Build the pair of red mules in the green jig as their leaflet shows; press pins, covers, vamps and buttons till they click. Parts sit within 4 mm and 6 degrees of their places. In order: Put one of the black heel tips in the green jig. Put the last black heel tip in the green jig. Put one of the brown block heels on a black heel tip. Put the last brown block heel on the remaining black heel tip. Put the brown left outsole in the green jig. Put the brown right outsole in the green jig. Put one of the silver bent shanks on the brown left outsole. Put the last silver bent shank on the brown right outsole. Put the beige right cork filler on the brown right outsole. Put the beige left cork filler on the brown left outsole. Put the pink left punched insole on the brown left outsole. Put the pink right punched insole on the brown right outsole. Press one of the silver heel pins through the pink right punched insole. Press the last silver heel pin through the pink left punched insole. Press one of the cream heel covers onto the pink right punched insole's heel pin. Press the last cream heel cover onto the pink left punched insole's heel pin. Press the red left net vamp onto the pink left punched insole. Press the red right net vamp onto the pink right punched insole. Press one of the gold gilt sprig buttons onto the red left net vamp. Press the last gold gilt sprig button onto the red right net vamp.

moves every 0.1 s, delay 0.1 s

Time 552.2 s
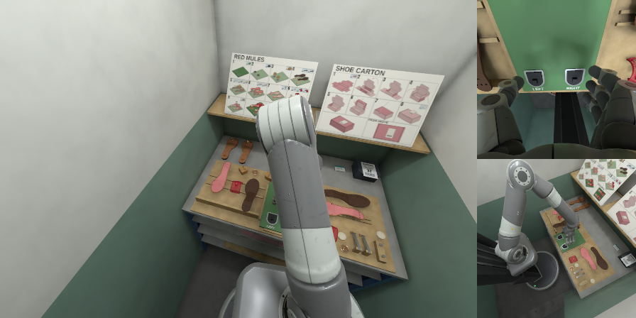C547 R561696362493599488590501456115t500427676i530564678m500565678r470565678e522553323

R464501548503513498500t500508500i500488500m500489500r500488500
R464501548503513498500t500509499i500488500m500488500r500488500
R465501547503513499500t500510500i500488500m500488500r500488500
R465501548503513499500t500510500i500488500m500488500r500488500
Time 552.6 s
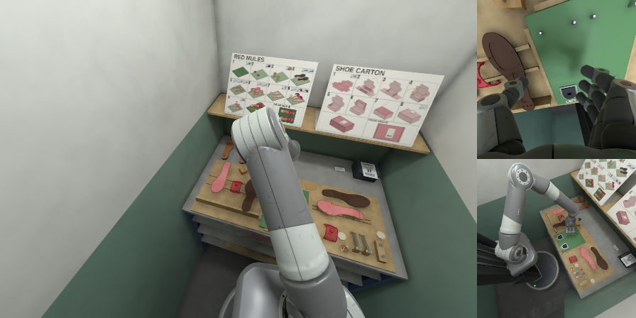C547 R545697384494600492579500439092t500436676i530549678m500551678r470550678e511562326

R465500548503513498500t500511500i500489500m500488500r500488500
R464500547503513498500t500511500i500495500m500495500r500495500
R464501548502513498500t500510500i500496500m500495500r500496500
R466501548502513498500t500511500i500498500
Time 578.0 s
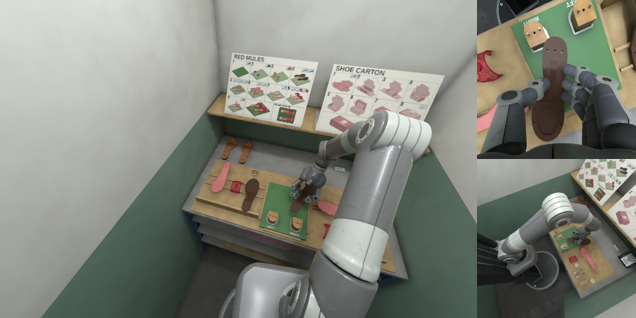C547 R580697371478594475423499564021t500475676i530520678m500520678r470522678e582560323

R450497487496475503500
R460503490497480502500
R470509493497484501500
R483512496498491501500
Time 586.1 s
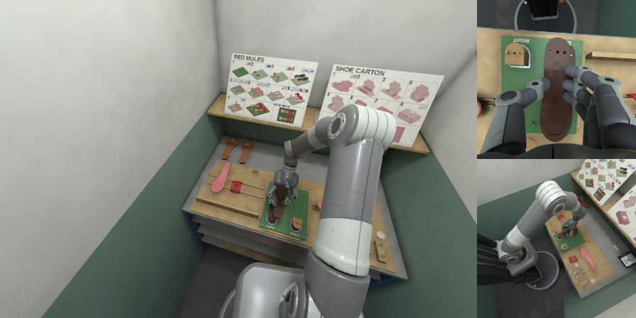C547 R559697364488592463404499529022t500476675i530523678m500521677r470525678e569558327

R532505489
R520509493
R509510497
R503506499
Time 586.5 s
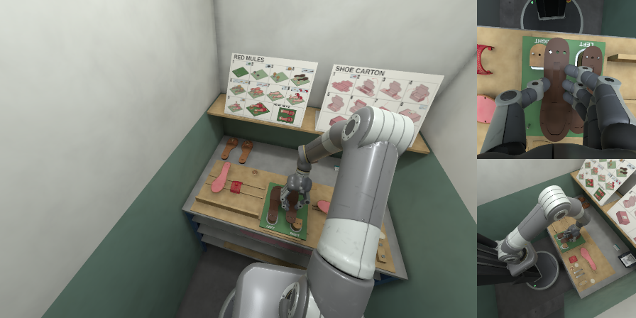C547 R569700361487592463404499529022t500476675i530523678m500521677r470525678e574559326

hold
R500500500500500499500
hold
hold
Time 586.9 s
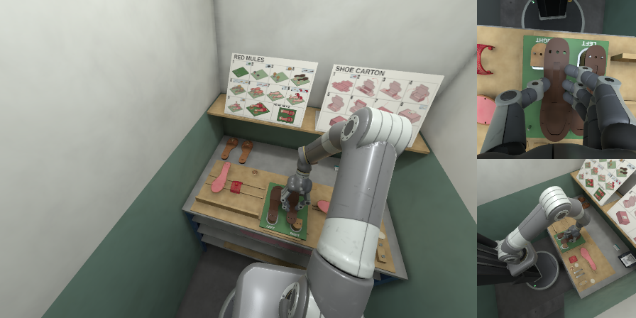C547 R569701361488592462404500529022t500476675i530523678m500521677r470525678e574560327

R509500497
R518501494
R520504493
R517508494
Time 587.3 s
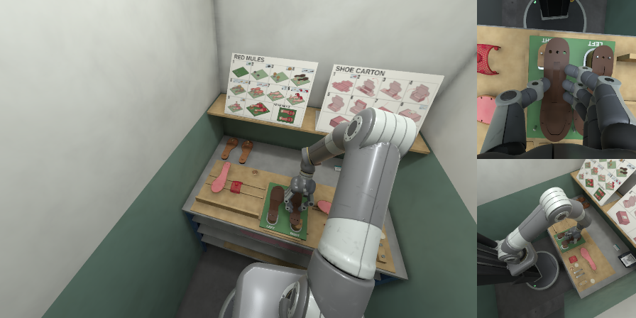C547 R574702359488592462404500529022t500476675i530523678m500521677r470525678e576560326

R510509497
R503509500
R500508501
R499507500
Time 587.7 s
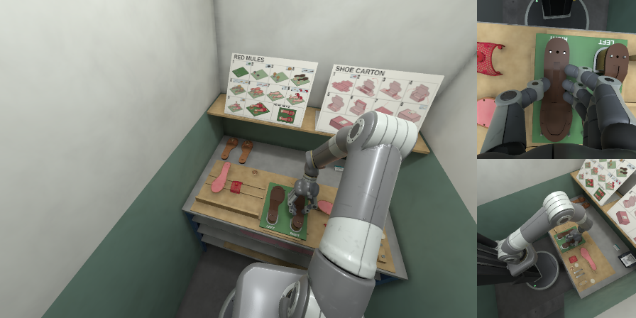C547 R578706358488592462404500529022t500476675i530523678m500521677r470525678e579563327

R500504500
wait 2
Rr500491497
Rt500508497i500497499m500499499r500495498
Rt500497499i500505500m500507500r500502499
Rt500490501i500510501m500512501r500507500
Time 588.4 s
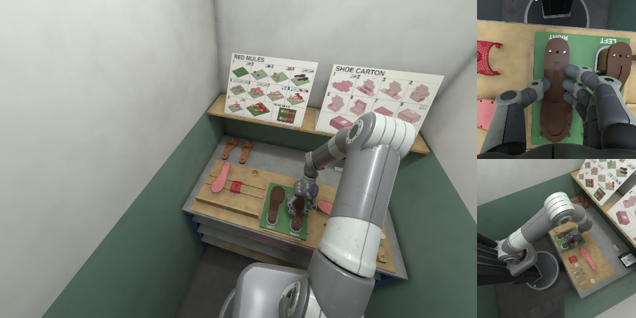C547 R578707358488592462404499529023t500476675i530523678m500522677r470526678e579563327

Rt500488501i500510500r500508500
hold
Ri500503500
Rt500498500
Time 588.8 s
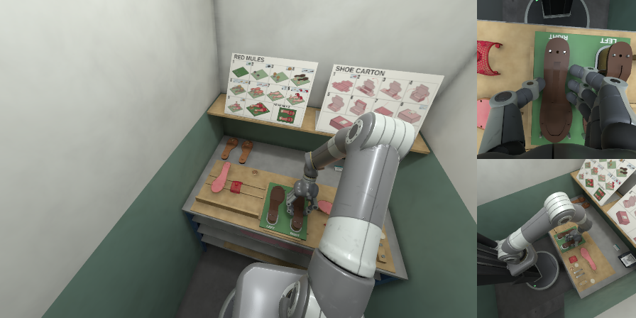C547 R578707358488592462404500529045t500465676i530533678m500533678r470534678e579563328

R500499500
R500493500
R500487500
R500486499
R500488499
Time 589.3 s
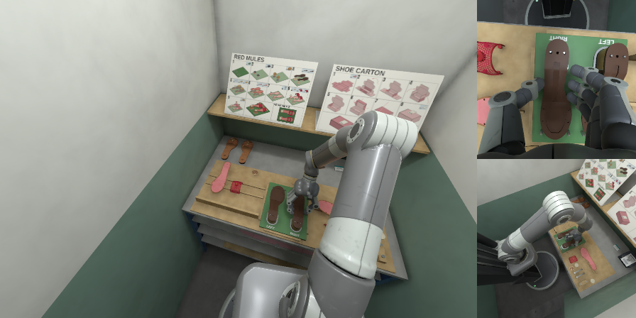C547 R578704358489592463404500529045t500464676i530534678m500533678r470534678e579561326

R500493500
hold
hold
Rm500501500
Rt500492503i500512502m500509502r500514503
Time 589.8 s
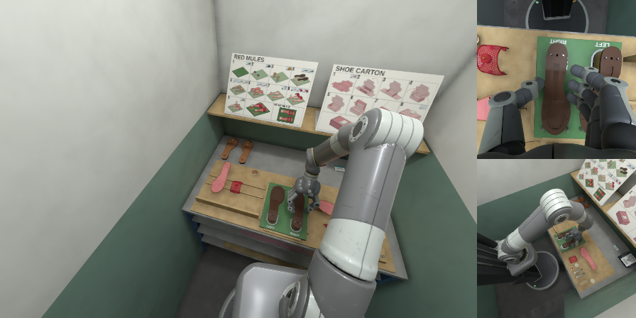C547 R578701358489592463404500529045t500464676i530534678m500533678r470534678e578559325

Rt500473506i500538503m500527505r500542503
Rt500456503i500573489m500544502r500564494
Rt500453497i500567483m500546497r500570479
Ri500543482r500548477
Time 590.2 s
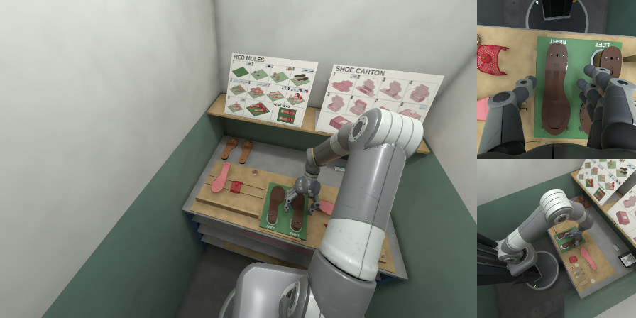C547 R578701358489592462404500529112t500433682i530589677m500568683r470587679e578559325

Ri500518489
Rt500491497i500512491r500510492
Rt500496498i500509493r500505496
R500498500t500502499m500497499
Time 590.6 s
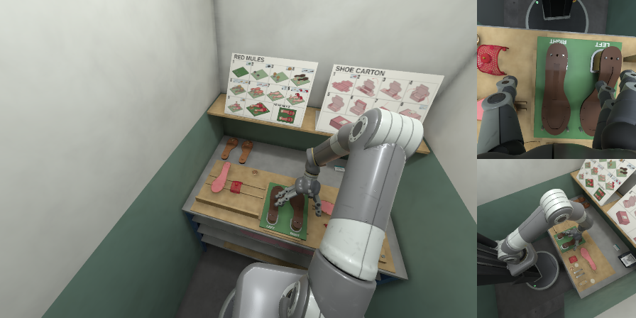C547 R578701358488592462404500529152t500409676i530621660m500590678r470624658e578559325

R500491500t500512500m500489500
R503483498t500512500m500489500
R516480491500500501500t500510500m500489500
R530483484500501502500t500507500m500489500
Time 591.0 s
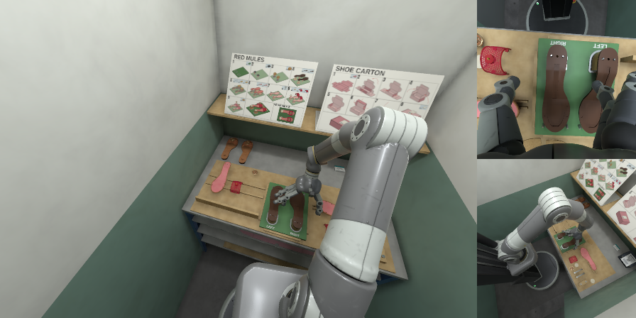C547 R579696357488592463404499528135t500420676i530625657m500578678r470625657e579555321

R539492480500501502500t500506500m500489500
R541502479500501502500t500506500m500489500
R541506478500501502500t500507499m500489499
R542506477500501501500t500507499m500489499
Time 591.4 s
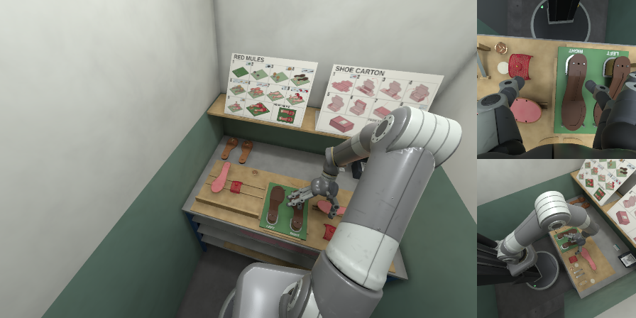C547 R594693350485592463405497530117t500426677i530625657m500566678r470625657e585554316

R542506477501501501500t500508499m500488500
R541506478501501502500t500508500m500487500
R542506478500501502500t500509500m500487495
R542506478500502501500t500509500m500488489
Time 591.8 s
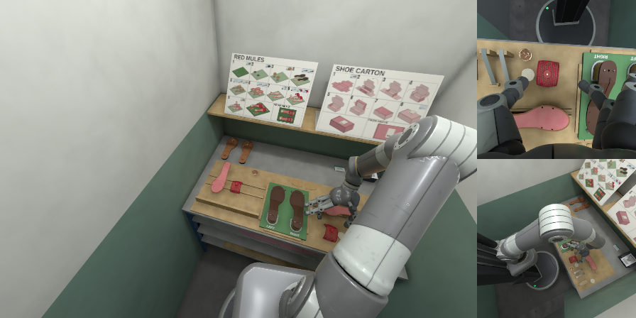C547 R615696339482592464405493531090t500436676i530625657m500549678r470625657e597557309

R541506478t500510500m500487484
R541506478500501501500t500510500m500489488
R542507478501501502500t500510499m500490494
R541509478t500512491m500491498
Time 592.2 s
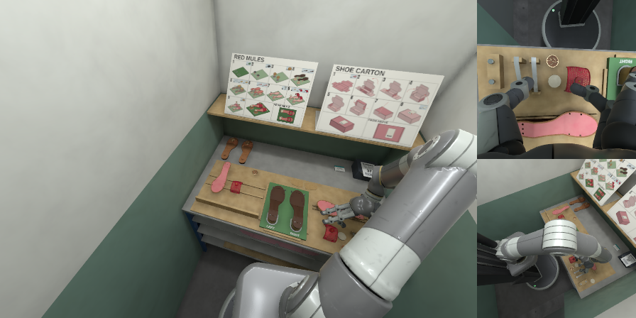C547 R634699329479591465406491533062t500447676i530625657m500532661r470625657e607562304

R535512481500501501500t500512487m500487499
R526515485t500512484m500494499
R516515491t500511489m500495500
R507513497t500508494m500497500
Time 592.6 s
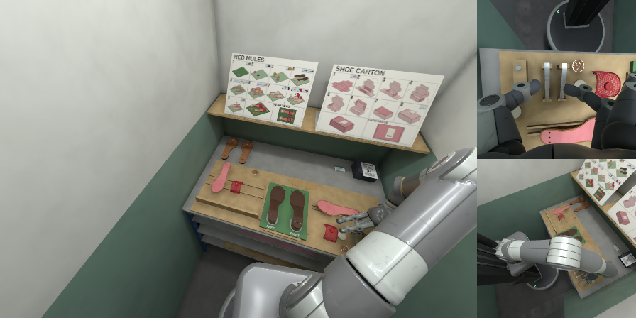C547 R647705321476591466407489534035t500463661i530625657m500521660r470625657e614569302

R502507499t500506499m500497500
Rt500505501
R500500500t500505501
Rt500507500
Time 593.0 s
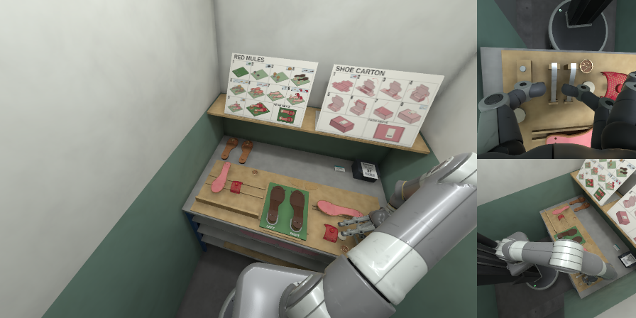C547 R649708321477591466407489534024t500471658i530625657m500519660r470625657e615570302

hold
Rt500505500
Rt500500499m500499500
Rt500503498i500498501m500494497r500497502
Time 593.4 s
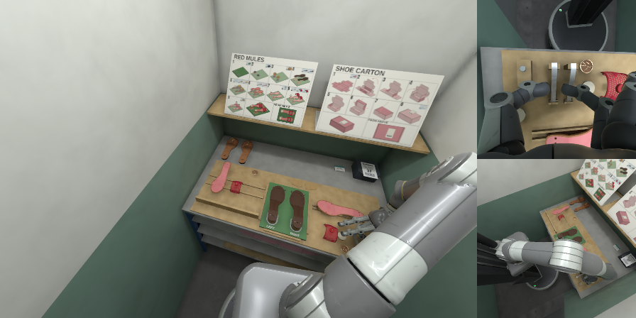C547 R649708321477591466407489534018t500477658i530625657m500518660r470625657e615570302

Rt500500499i500500499m500499500r500500499
Rt500504499i500498501m500495498r500498502
Rt500502501i500502499m500503502r500502498
Rm500503501
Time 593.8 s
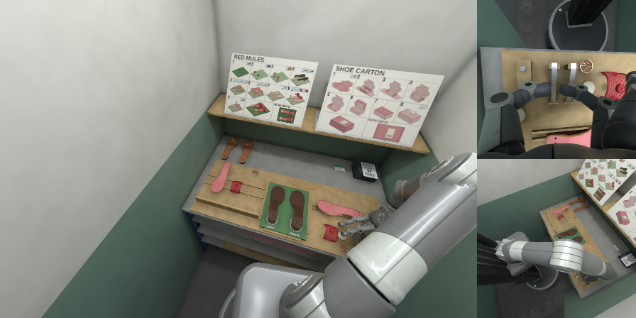C547 R649708321477591466407489534012t500479657i530623658m500514659r470623658e615570302

hold
R500506500
R500514500r500501500
R500518500
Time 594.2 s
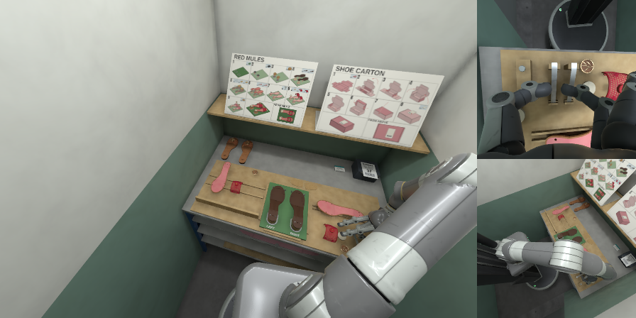C547 R649711321477591466407489534015t500480658i530625657m500518660r470625656e616572303

R500515500501500500500
R500509500
R500503500
hold
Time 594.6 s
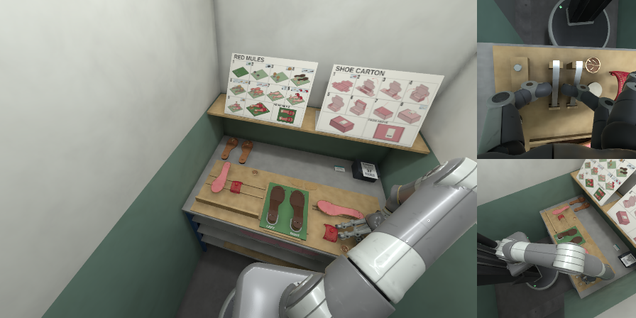C547 R649715321477591466407489534015t500480658i530625657m500518660r470625657e618575303

Rt500502500m500499500
R500500500t500505500m500495500
Rt500505500
Rt500504500m500495500
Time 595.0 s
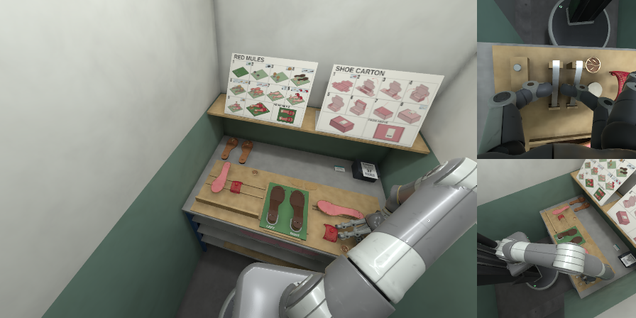C547 R649715321477591466407489534008t500483658i530625657m500514660r470625657e618575303

Rt500504500m500495500
Rm500495500
Rt500501500m500500501
Rt500500499i500499501m500498498r500498501
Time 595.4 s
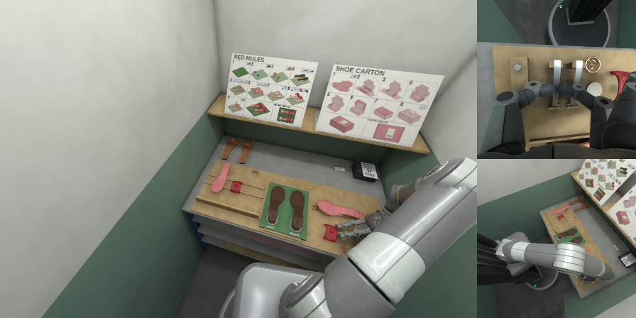C547 R649715321477591466407489534002t500486658i530625657m500511661r470625657e618575303

Ri500496504m500497498r500496504
Rt500502499i500494505m500496498r500494505
Rr500492506
Ri500495504
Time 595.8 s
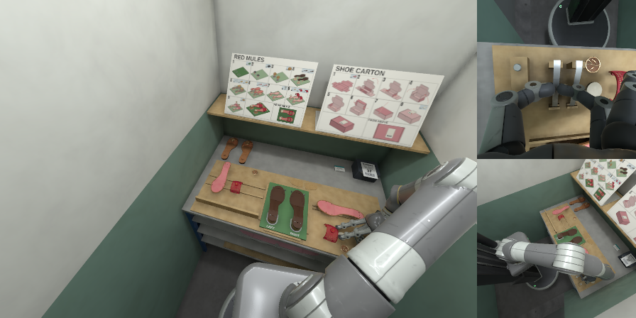C547 R649715321476591467407488534002t500486658i530619662m500511660r470620661e618575303

Ri500495504r500493505
Ri500495504r500494505
Rr500494504
hold
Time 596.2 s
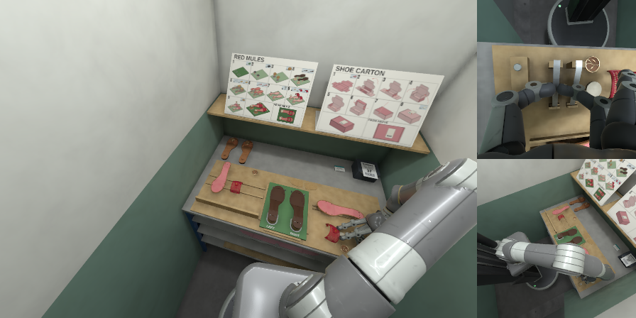C547 R649715321476591467407488535001t500486658i530614666m500510660r470616664e618575303

hold
hold
R499497499
R499492499
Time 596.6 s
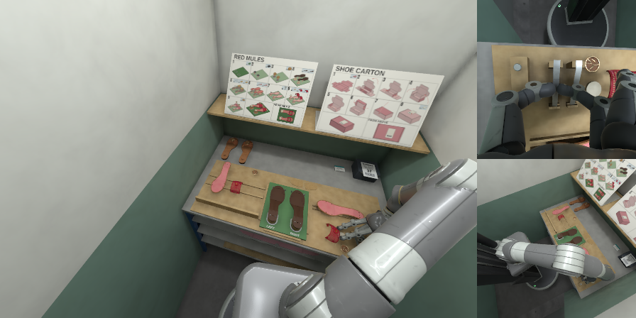C547 R649714321476591467407488535001t500486658i530613666m500510660r470613665e618575303

R497483501499499499500e490488504
R492476504
R477476512499499499500
R462480518498499499500
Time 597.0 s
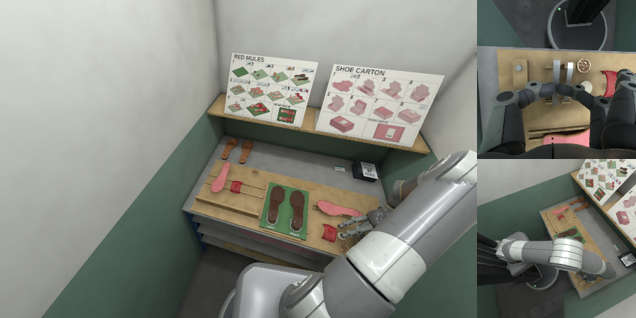C547 R644705323477591466406489534001t500486658i530613666m500510660r470611667e612567304

R452487523497499499500
R448495526498499499500
R447499526498499499500t500501499r500499501
R447499525498499499500
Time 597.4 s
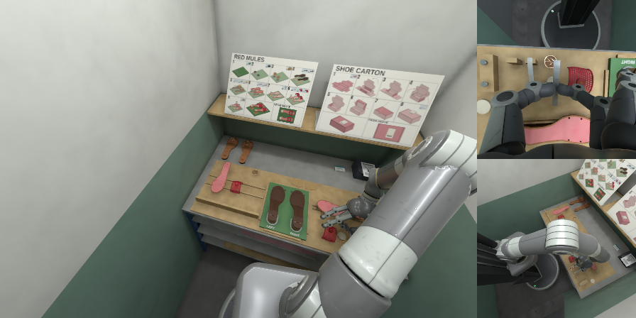C547 R621702334480591463406492532001t500486658i530613666m500510660r470611667e600561311

R447499526498499499500
R447499525498499499500
R447499525498499499500
R446499525498499499500
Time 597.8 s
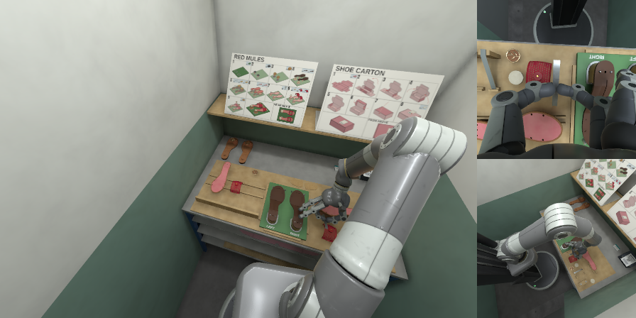C547 R598701345483590460405496531001t500486658i530613666m500510660r470611667e589559319

R446499525498499499500
R447499526498499499500
R447499526498499499500
R448499525498499499500
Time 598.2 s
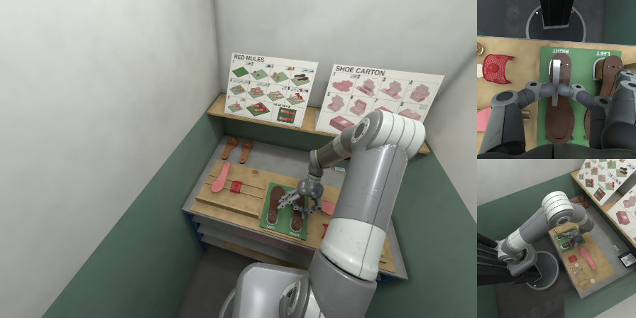C547 R574701356486589456404499530001t500486658i530613666m500510660r470611668e577561327

R449500524499499499500
R452503522499499499500
R463511518
R474517513499500500500
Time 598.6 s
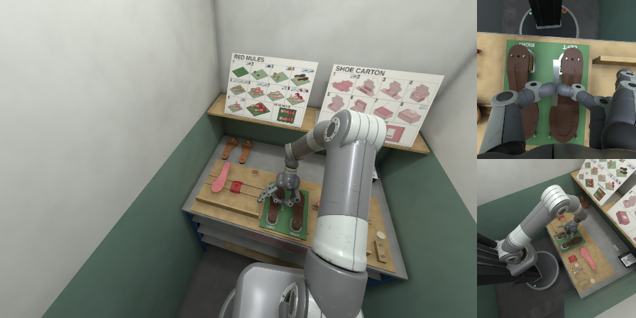C547 R553703366488588454404502528001t500486658i530613666m500510660r470611668e567566334

R486517507
R495514502
R500507500
R501502500
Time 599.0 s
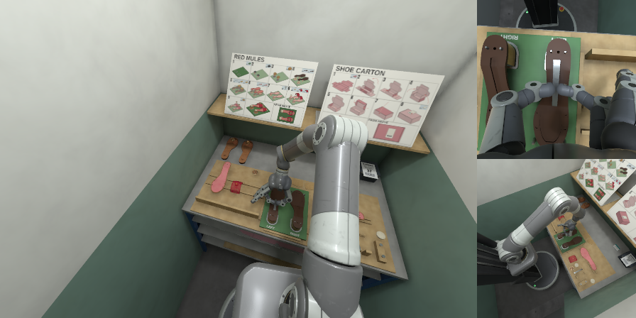C547 R549709367488588453404502528001t500486658i530613666m500510660r470611668e565572338

hold
hold
R499503501
R499507502501501499500
R499508501
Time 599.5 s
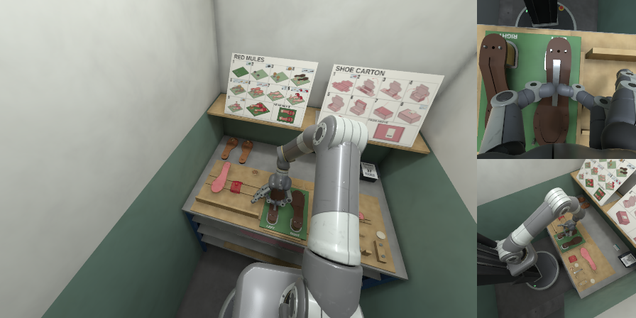C547 R549709368488588454404501528001t500486658i530613666m500510660r470611668e565572338

R500506500500500500500
R500503500
hold
hold
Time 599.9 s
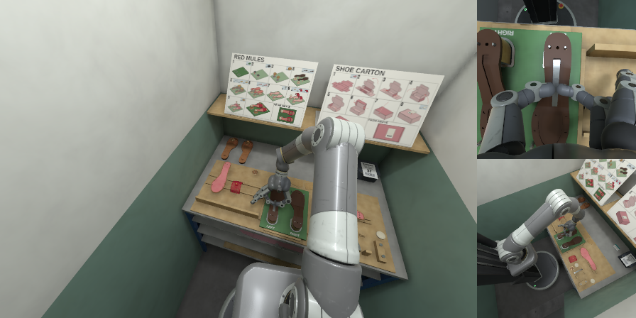C547 R549712368488588454404502529001t500486658i530613666m500510660r470611668e565574339

Rt500501500m500499500
Rt500501500m500500501
Rt500498500m500502500
Rt500497500m500503500
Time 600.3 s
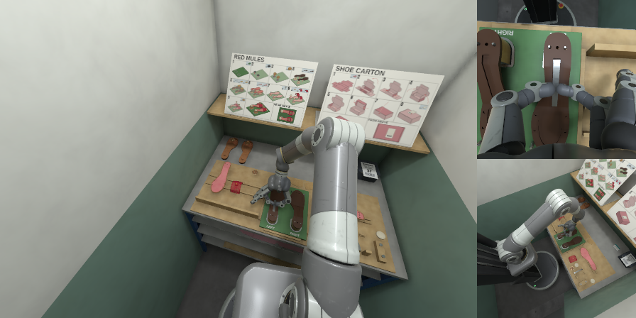C547 R549712368488588454404502529002t500486658i530613666m500510660r470611668e565574339

Rt500495500m500505500
Rt500494500i500503498m500506500r500504497
Rt500494500i500507494m500505500r500509494
Rt500497500i500508493r500510492
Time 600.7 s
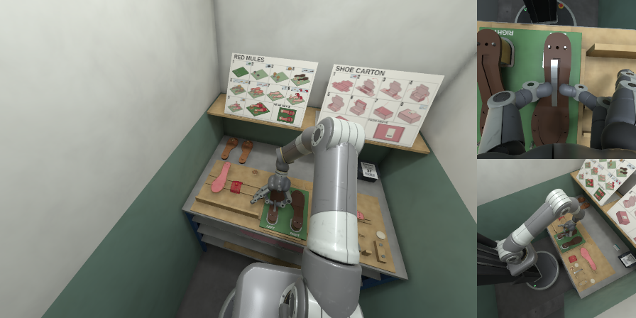C547 R549712368488588454404502529013t500480658i530617664m500516660r470615665e565574339

Ri500505496r500508493
Rt500501500i500507494r500506495
Ri500508493
Ri500505496
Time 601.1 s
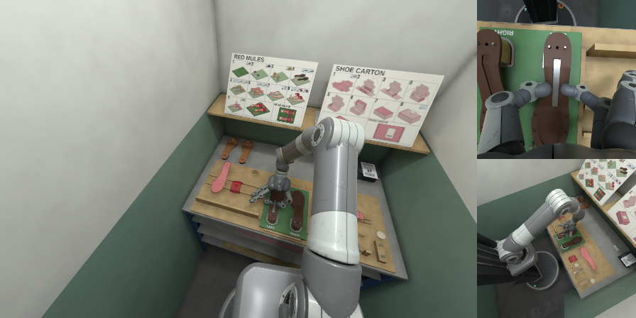C547 R549712368488588454404502529015t500479658i530621661m500517660r470624658e565574339

Ri500503497
Rm500501500
hold
R500495500
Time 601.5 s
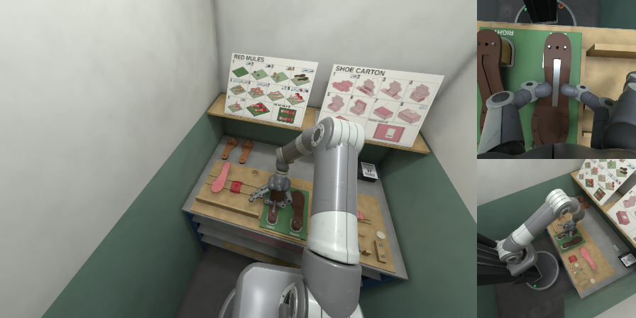C547 R549712368488588454404502529015t500479658i530624657m500518660r470624657e565574339

R501486500
R507479496502506500500
R517477491504517499500
R527481486506525498500
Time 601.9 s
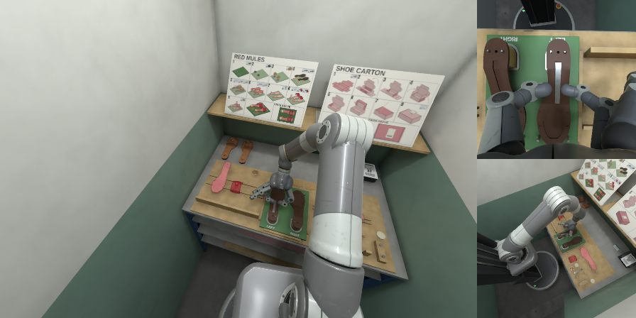C547 R551705367485589457407502536015t500480658i530625657m500518660r470624657e566569336

R532491483508530497500
R533498482508532496500
R533499482508533495500
R533499482507533494500
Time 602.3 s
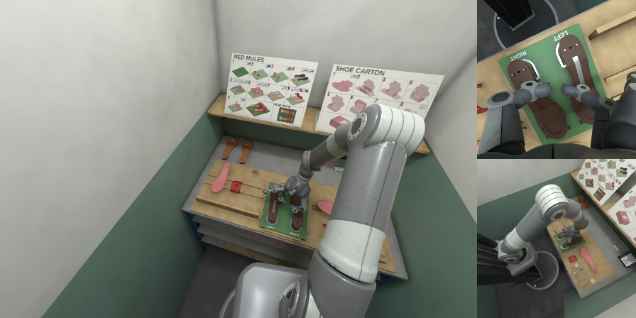C547 R567702359475595481438499579015t500480658i530625657m500518660r470624657e577553320

R532499481506532492500
R532499482505532491500
R532499483504532491500
R532499483503532491500e492487488
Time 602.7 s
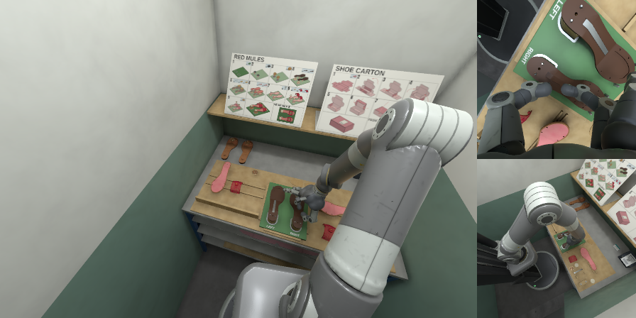C547 R581702352482598500484497599015t500480658i530625657m500518660r470624657e578545310

R531499483502532490500e487490493
R530500484501532490500e484493498
R531500484500532490500
R532500484498532490500
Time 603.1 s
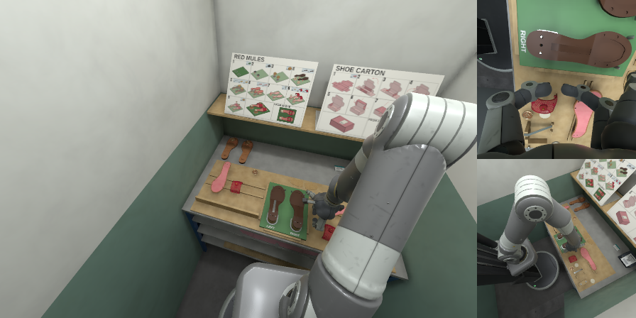C547 R596701344499600507534493594015t500480658i530625657m500518660r470624657e572542309

R531499485496532490500
R530500486495532490500
R531501486494532491500
R532500486493532492500
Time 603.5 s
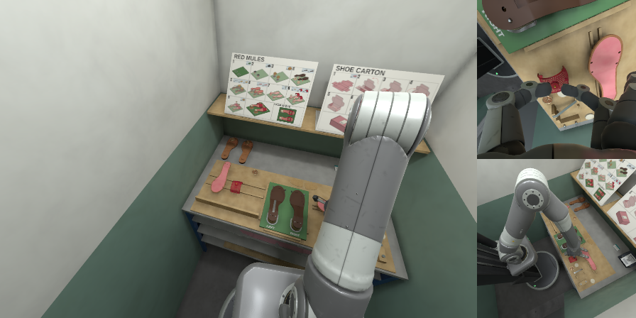C547 R611701337514599498575491566015t500480658i530625657m500518660r470624657e561545317

R533499487492532493500
R532500487491532493500
R533501487490532494500
R533501487490531496500
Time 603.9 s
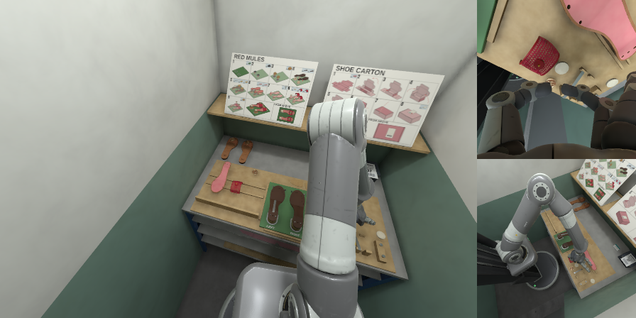C547 R625701330516596477597489522015t500480658i530625657m500518660r470624657e552559332

R532501487490530497500
R529504487491527498500
R523509490493522499500
R516513493496515500500
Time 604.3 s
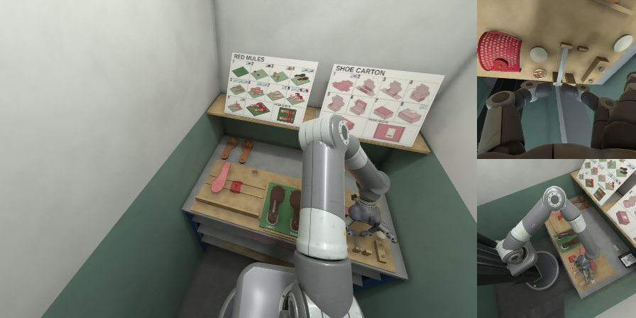C547 R636702325507592462598487486015t500480658i530625657m500518660r470624657e556572340

R508514496498507500500
R502511498499502500500
hold
hold
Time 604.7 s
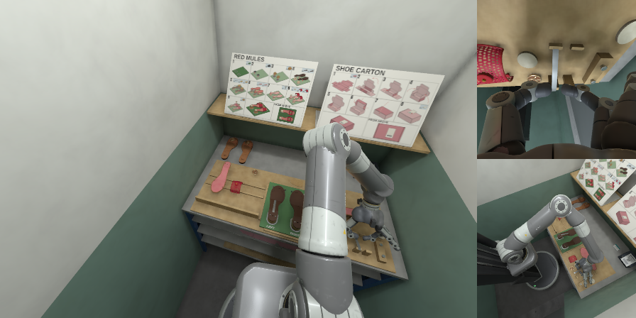C547 R640707323502591458596486476015t500480658i530625657m500518660r470624657e562582343

hold
R501509500
R501518499
R501519499
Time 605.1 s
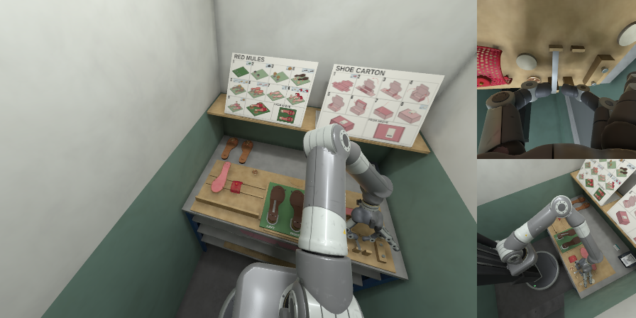C547 R640710323503591458596486476015t500480658i530625657m500518660r470624657e563582343

R500515500
R500508500
R500503500
hold
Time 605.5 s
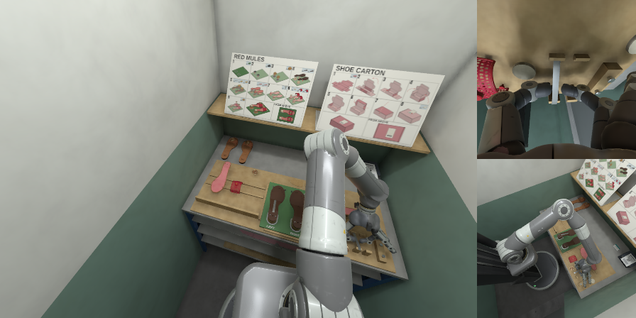C547 R640715323503591458596486476015t500480658i530625657m500518660r470624657e565587345

Rt500504500m500496500
Rt500505500m500495500
hold
Rt500504500m500495500
Rt500503500m500495500
